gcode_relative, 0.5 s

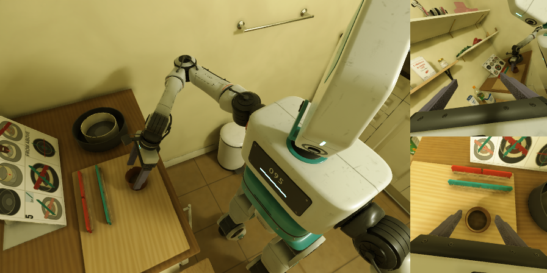R 440 -357 72, 46 -7 -89, -16 -99 0, 99. L 286 340 444, 62 -78 -7, -73 -54 -42, 128. Base. Camera 474 151 845, -36 -52 -77, -85 53 3

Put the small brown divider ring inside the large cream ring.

T1 G91 G1 X0.2 Y-0.3 Z-25.0
